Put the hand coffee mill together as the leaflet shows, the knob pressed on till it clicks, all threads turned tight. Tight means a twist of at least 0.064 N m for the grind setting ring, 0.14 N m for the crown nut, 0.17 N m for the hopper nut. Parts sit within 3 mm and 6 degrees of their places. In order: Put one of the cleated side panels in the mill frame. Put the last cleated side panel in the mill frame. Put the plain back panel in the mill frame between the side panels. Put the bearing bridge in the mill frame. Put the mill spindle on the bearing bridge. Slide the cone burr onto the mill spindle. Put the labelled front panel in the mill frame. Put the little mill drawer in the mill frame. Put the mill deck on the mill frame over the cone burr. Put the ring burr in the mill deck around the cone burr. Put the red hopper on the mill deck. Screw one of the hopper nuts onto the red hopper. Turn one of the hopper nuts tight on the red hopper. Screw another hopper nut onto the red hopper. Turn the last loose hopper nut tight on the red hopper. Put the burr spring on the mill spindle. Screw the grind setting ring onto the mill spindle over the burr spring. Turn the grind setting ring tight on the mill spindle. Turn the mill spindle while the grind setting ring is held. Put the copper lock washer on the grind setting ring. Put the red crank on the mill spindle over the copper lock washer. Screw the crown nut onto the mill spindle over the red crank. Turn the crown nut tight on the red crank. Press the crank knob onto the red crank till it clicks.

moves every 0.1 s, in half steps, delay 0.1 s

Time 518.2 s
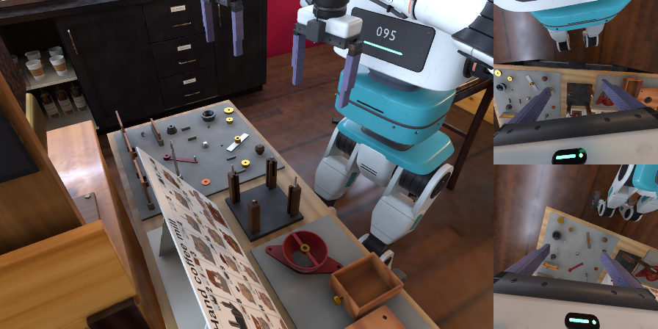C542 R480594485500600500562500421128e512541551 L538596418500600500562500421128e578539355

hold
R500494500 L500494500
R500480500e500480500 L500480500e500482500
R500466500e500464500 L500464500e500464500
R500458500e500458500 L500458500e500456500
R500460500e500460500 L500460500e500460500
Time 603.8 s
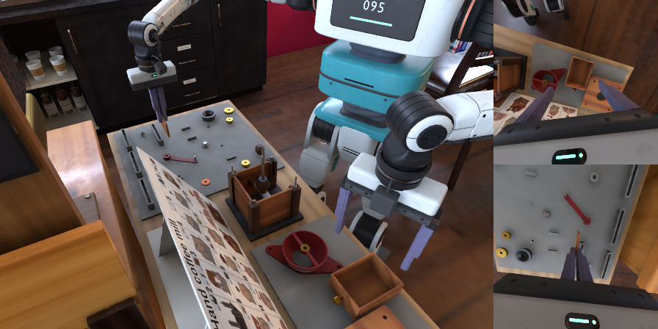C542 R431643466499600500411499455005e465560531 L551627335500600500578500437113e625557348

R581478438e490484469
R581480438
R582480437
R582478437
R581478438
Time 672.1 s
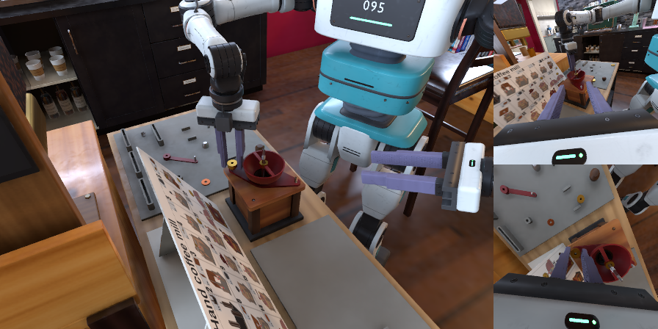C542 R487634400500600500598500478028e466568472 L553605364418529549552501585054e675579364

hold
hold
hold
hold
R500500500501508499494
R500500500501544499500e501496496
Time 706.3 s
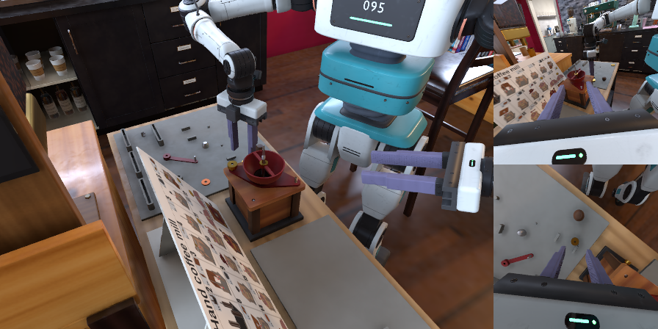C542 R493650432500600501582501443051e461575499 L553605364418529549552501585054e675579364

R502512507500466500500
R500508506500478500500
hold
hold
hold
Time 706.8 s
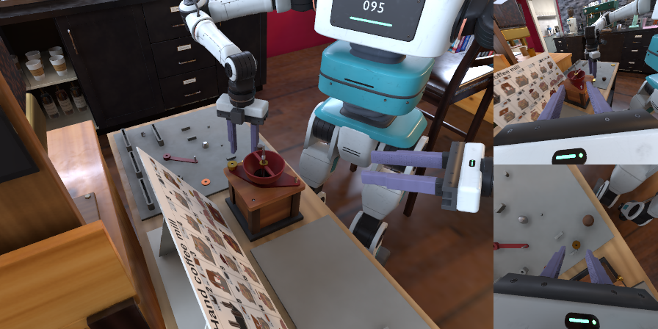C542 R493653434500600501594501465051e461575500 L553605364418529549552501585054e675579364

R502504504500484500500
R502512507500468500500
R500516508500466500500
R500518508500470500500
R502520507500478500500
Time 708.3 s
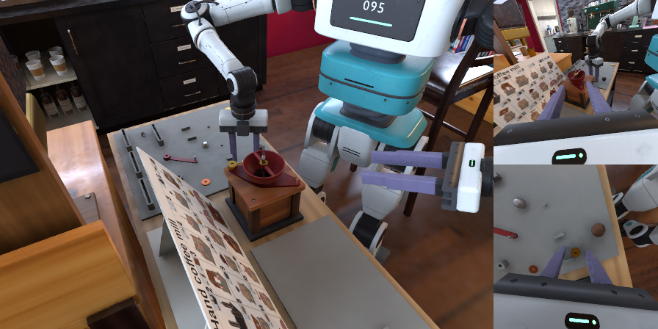C542 R494664436500600500600500494051e462579501 L553605364418529549552501585054e675579364

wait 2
R500500500500500500460
R500500500500500500460
R500500500500500500460
hold
R500500500500500500460
R500500500500500500476
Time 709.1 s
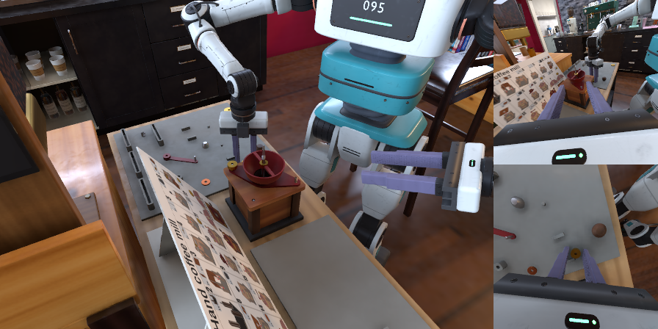C542 R494665436500600500600500494024e462579501 L553605364418529549552501585054e675579364

hold
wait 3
R500484500
R501464496e496480496
R510444483e495474482
R520428472
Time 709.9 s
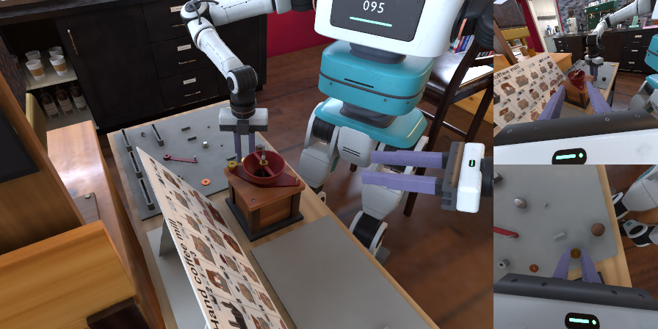C542 R494661435500600500600500494024e461577501 L553605364418529549552501585054e675579364

R524416462
R526412456
R529410453
R532414450
R534420445
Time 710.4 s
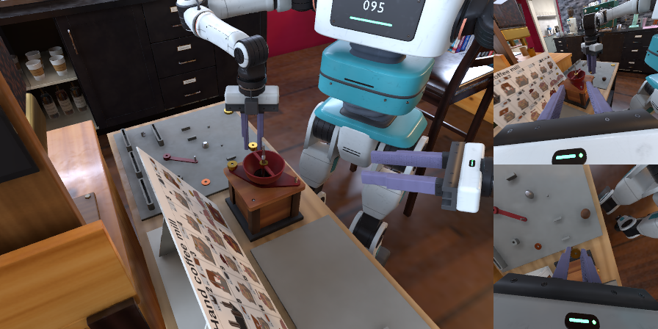C542 R501638425500600500600500494024e461569489 L553605364418529549552501585054e675579364

R538428437
R545444427
R551462420
R554482414
R554500414e550492415
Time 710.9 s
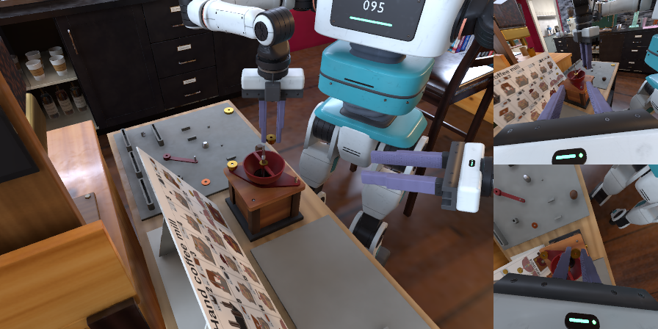C542 R512621406500600501600500494024e468562466 L553605364418529549552501585054e675579364

R549518423e548498430
R538532437
R522536461
R508530483
R501518496
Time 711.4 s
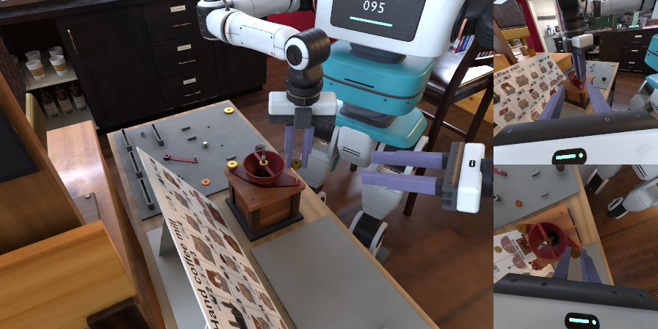C542 R524626388500600501600500494024e481563449 L553605364418529549552501585054e675579364

hold
hold
hold
R499510499
R499520499
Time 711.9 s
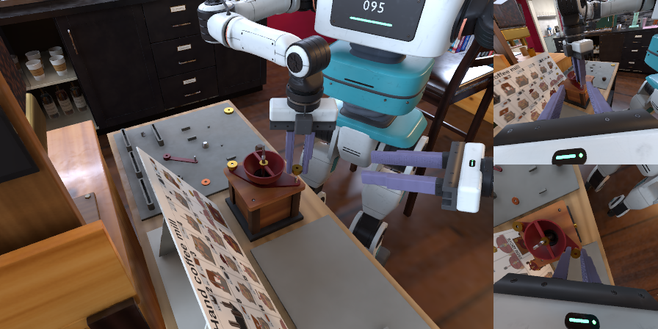C542 R524628387500600500600500494024e481564448 L553605364418529549552501585054e675579364

R501520499
R501516499
R500516500
R499514501
hold
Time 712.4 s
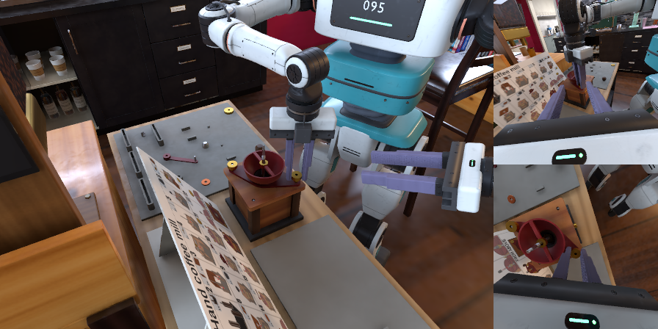C542 R524633387500600500600500494024e481566448 L553605364418529549552501585054e675579364

R500504500
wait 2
R500504500500546500500
R500504500500592500500
R500504500500606500500
R499504501500608500500
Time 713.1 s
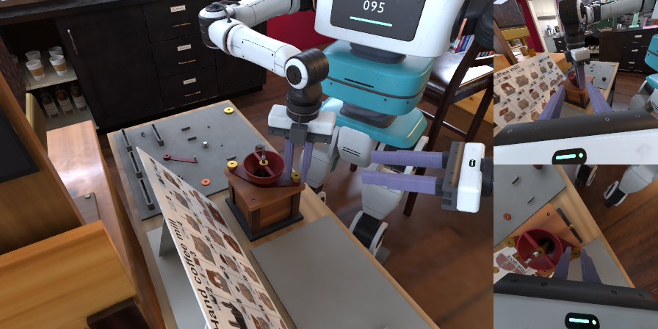C542 R524634387500600500592500461024e481567448 L553605364418529549552501585054e675579364

R499504501500608500500
R499504501500608500500
R499504501500608500500
R499504501500608500500
R497504503500608500500
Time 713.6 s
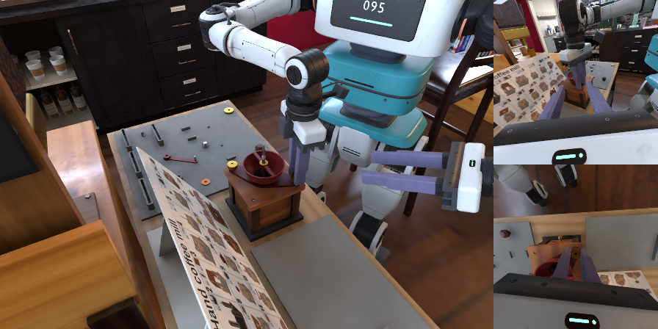C542 R524634387500600500515500401024e481568448 L553605364418529549552501585054e675579364

R497504503500610500500
R497504503500610500500
R497504503500608500500
R499504504501608501500
R499504504503608500500
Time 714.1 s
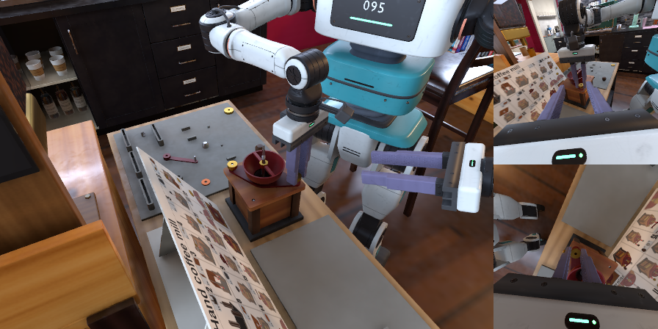C542 R524634387500600500423500436024e481570449 L553605364418529549552501585054e675579364

R499504504501608499500
R499504504501608501500
R499504504503608500500
R500504506501608499500
R500504506503608500500
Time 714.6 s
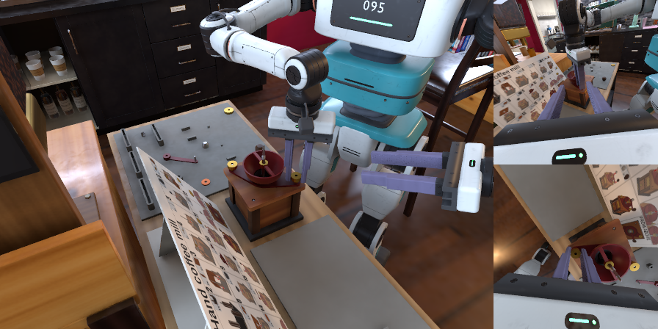C542 R524634386500600500405500532024e481572449 L553605364418529549552501585054e675579364

R502504504503608500500
R502504504501608499500
R502504504501608499500
R502504504503608500500
R502504504503608500500
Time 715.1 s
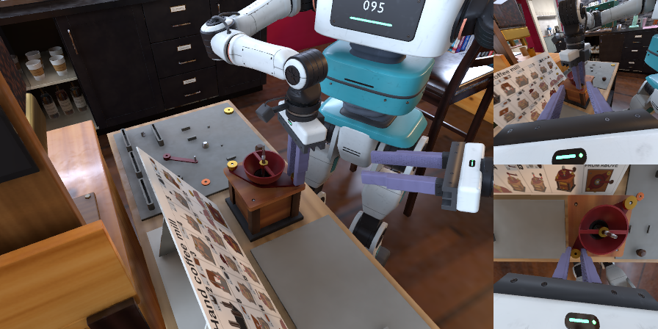C542 R524634387500600500478500598024e482574449 L553605364418529549552501585054e675579364

R503504503501608499500
R501504501501602499500e506520500
R501504501501564499500
hold
hold
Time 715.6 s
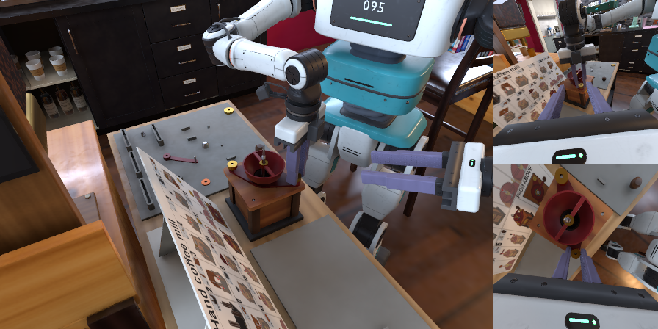C542 R524634387500600500562500579024e483578449 L553605364418529549552501585054e675579364

hold
R501504501501500499510
R501504501501500499505
hold
hold
R500500500500478500500
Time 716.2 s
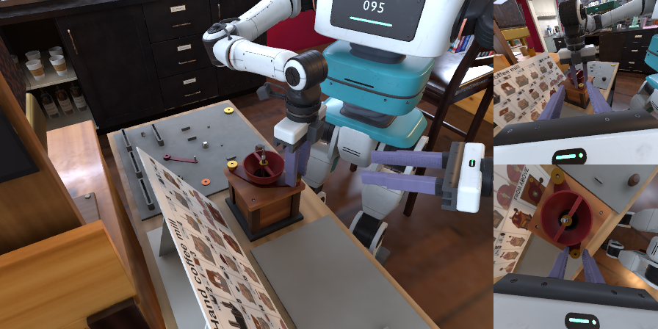C542 R524634387500600500563500578034e483578449 L553605364418529549552501585054e675579364

R500498500500436500500
R500496500500406500500
R500498500500398500500
R500498500500398500500
R500498500500398500500
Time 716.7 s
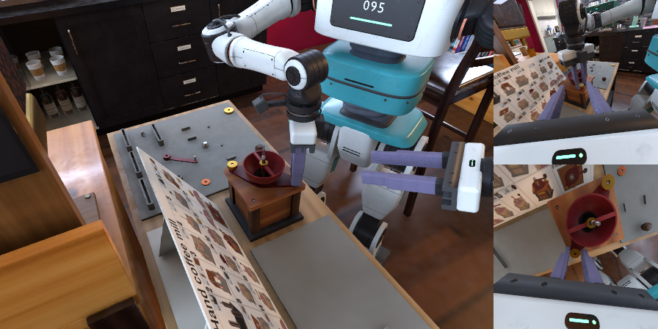C542 R524634387500600501496499600029e482576449 L553605364418529549552501585054e675579364

R500500500499398499500
R500502500499398499500
R500500500500398500500
R500498500500398500500
R500500500500398500500
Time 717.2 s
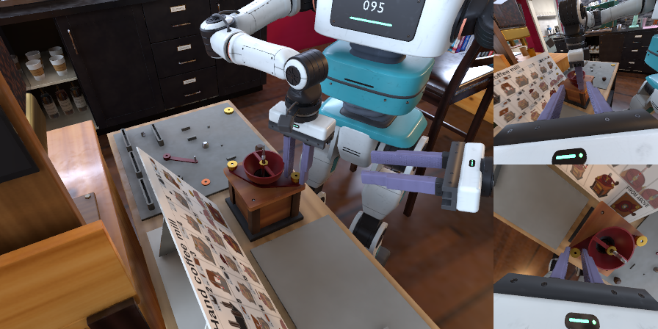C542 R524634387500600500415500552029e482573449 L553605364418529549552501585054e675579364

R500502500500398500500
R500500500500398500500
R500498500500398500500
R500500500501398499500
R500500500501398499500
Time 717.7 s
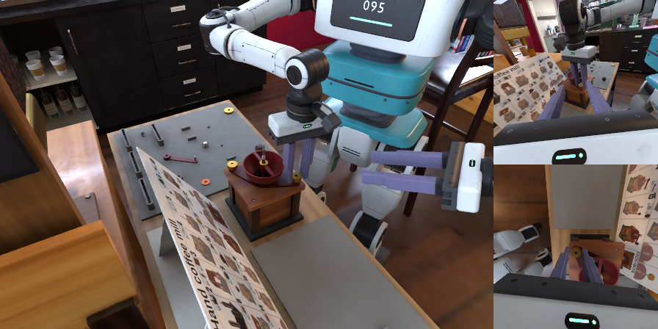C542 R524634387500600500409500459029e481570449 L553605364418529549552501585054e675579364

R500500500499398499500
R500500500499396499500
R500500500500396500500
R500500500500398500500
R500500500500398500500
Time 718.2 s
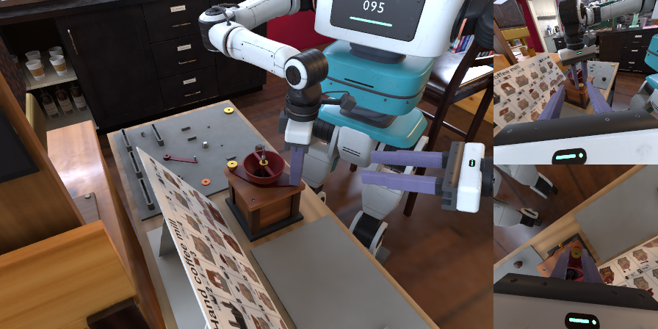C542 R524634387500600500485500401029e481569449 L553605364418529549552501585054e675579364

R500500500500398500500
R500500500500398500500
R500500500500398500500
R500500500500398500500
R500500500500398500500
